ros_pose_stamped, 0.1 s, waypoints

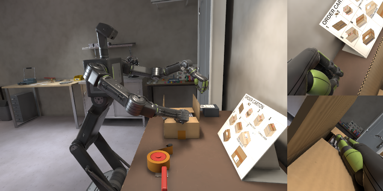R 487 -8 50, -9 45 -89, -17 87 46, 29, tips 54 104 74, 27 144 97, 4 154 102, -17 145 97, -40 123 85. L 670 99 251, 6 -4 -100, -85 53 -7, 0, tips 15 -47 118, 25 -55 127, 4 -46 124, -12 -51 122, -27 -53 109. Base. Camera 513 -1125 528, -20 95 -23, 98 19 -7
right_pose: {position: {x: 0.4875, y: -0.0078, z: 0.0501}, orientation: {x: 0.093, y: -0.967, z: -0.235, w: 0.022}}
right_gripper: {position: 0.0293}
right_thumb: {thumb_x: 0.0536, thumb_y: 0.1045, thumb_z: 0.0741}
right_index: {index_x: 0.0267, index_y: 0.1439, index_z: 0.0967}
right_middle: {middle_x: 0.0043, middle_y: 0.1537, middle_z: 0.1019}
right_ring: {ring_x: -0.0174, ring_y: 0.1450, ring_z: 0.0969}
right_little: {little_x: -0.0400, little_y: 0.1228, little_z: 0.0852}
left_pose: {position: {x: 0.6699, y: 0.0992, z: 0.2512}, orientation: {x: -0.486, y: 0.873, z: -0.033, w: 0.016}}
left_gripper: {position: 0.0000}
left_thumb: {thumb_x: 0.0147, thumb_y: -0.0471, thumb_z: 0.1180}
left_index: {index_x: 0.0254, index_y: -0.0546, index_z: 0.1270}
left_middle: {middle_x: 0.0036, middle_y: -0.0461, middle_z: 0.1244}
left_ring: {ring_x: -0.0125, ring_y: -0.0513, ring_z: 0.1218}
left_little: {little_x: -0.0274, little_y: -0.0530, little_z: 0.1092}
base: {forward: 0.0000, left: 0.0000, turn_left: 0.000}

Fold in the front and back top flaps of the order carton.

right_pose: {position: {x: 0.4853, y: -0.0071, z: 0.0455}, orientation: {x: 0.090, y: -0.966, z: -0.240, w: 0.026}}
right_gripper: {position: 0.0289}
right_thumb: {thumb_x: 0.0536, thumb_y: 0.1045, thumb_z: 0.0751}
right_index: {index_x: 0.0268, index_y: 0.1431, index_z: 0.0975}
right_middle: {middle_x: 0.0045, middle_y: 0.1520, middle_z: 0.1040}
right_ring: {ring_x: -0.0175, ring_y: 0.1445, ring_z: 0.0971}
right_little: {little_x: -0.0392, little_y: 0.1211, little_z: 0.0867}
left_pose: {position: {x: 0.6670, y: 0.0985, z: 0.2164}, orientation: {x: -0.484, y: 0.874, z: -0.034, w: 0.016}}
left_gripper: {position: 0.0003}
left_thumb: {thumb_x: 0.0090, thumb_y: -0.0408, thumb_z: 0.1210}
left_index: {index_x: 0.0233, index_y: -0.0536, index_z: 0.1260}
left_middle: {middle_x: 0.0026, middle_y: -0.0500, middle_z: 0.1264}
left_ring: {ring_x: -0.0125, ring_y: -0.0512, ring_z: 0.1218}
left_little: {little_x: -0.0274, little_y: -0.0525, little_z: 0.1091}
base: {forward: -0.0001, left: -0.0005, turn_left: -0.001}
